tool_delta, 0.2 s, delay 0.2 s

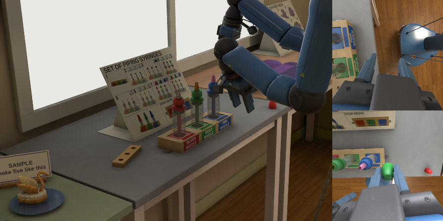R 204 447 1880, -18 98 10, 49 0 87, 28. L 239 555 1637, 29 92 27, 59 5 -81, 53. Base. Camera 1554, -1 33 95, 100 3 0

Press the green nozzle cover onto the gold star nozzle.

R517384505504491488472 L490509533497505493500 B500500500
